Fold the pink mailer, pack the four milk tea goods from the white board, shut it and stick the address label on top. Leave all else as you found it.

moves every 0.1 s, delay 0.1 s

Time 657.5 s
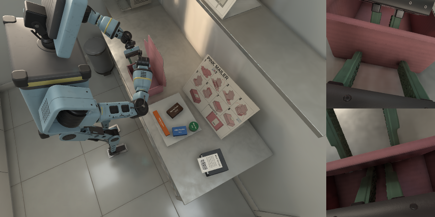C564 R464764455481588544591499542016e470718354 L458760459537546419409500458060e374692513

L500458503493500497500e489485507
L501461500493500497500e492486506
L506474491495500498500
L509491482497501499500
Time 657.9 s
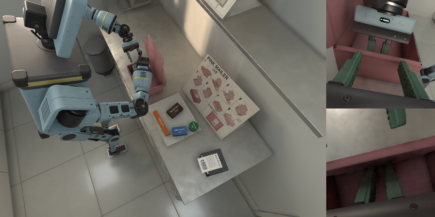C564 R463764455481588544591499542016e470718354 L459743459539536415409500458060e371687516

L508504484
L505512492
L502515499
L501514501
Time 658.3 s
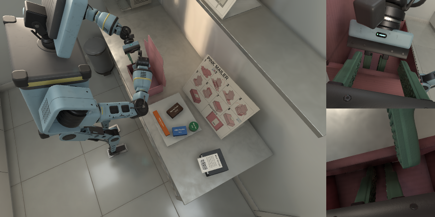C564 R463764455481588544591499542015e470718354 L461745453539534414409500459060e374691514

L500514502
L500518502
L500518502
hold
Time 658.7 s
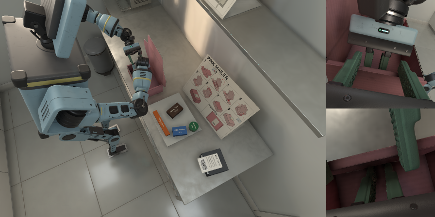C564 R463764455481588544591499542016e470718354 L462746452539532413409500459060e375692513

hold
R500490498499500501540 L497505505
R503467494499500501540 L493493509
R506448493500500500540 L482480517504499501500
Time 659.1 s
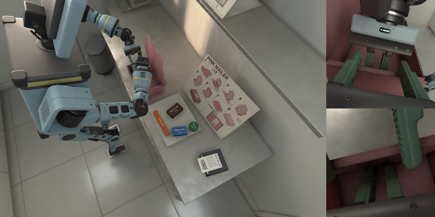C564 R463763454480588543591500542019e470718353 L461746453539532413409499459060e374692514

R505446488499499500537 L474468524
R508461475498495498500 L477462524505500502500
R512478462497491496500 L488456521506501503500e480466508
R516491451497488495500 L495452518507501504500
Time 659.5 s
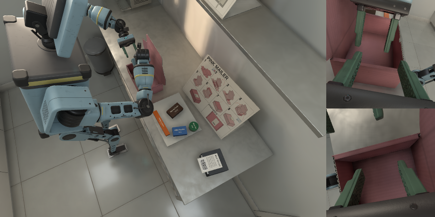C564 R465742448481589542590498544056e478711349 L452734462539538416409500458060e362681518

R517498447496485494500 L497452517507500504500
R516501446496484493500e511494459 L506453517507500503500
R516501446496485493500e509494458 L517457516507500504500
R517502445495485493500 L531463514506501504500
